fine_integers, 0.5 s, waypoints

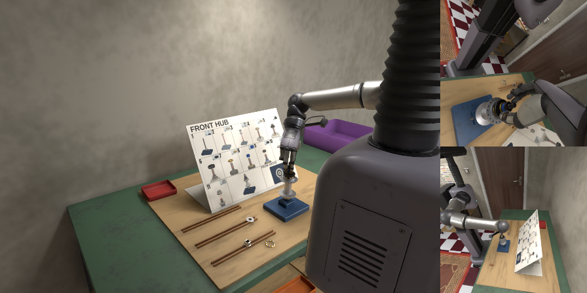R 394 -359 172, 0 -1 -100, -31 95 -1, 26, tips 13 20 105, 20 58 106, 5 59 105, -8 34 52. Base. Camera -15 343 549, 67 -65 -37, -70 -72 -1
39402,-35902,17195,-5002,30983,-183,2648,1254,1964,10475,2045,5801,10552,512,5943,10530,-832,3402,5222,0,0,0

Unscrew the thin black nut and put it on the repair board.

39358,-35708,17174,13730,28292,-88,2538,1294,1983,10478,2044,5819,10551,511,5828,10522,-885,3349,5466,11,0,4
